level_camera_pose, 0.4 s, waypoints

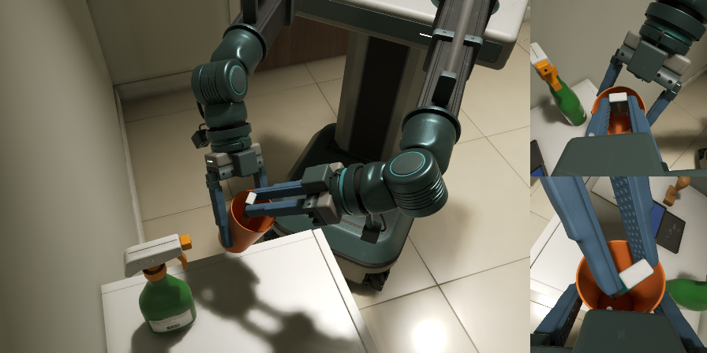R -32 644 432, 16 80 -57, -80 -24 -56, 68. L -14 573 436, -82 50 26, 30 0 95, 21. Camera 772, 0 76 65, 100 1 0
R492661358516580443420476444068 L497643359418550526530500595021

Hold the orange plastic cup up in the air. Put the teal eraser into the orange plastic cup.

R492661358516580443420476444064 L496644359418552526530500595018
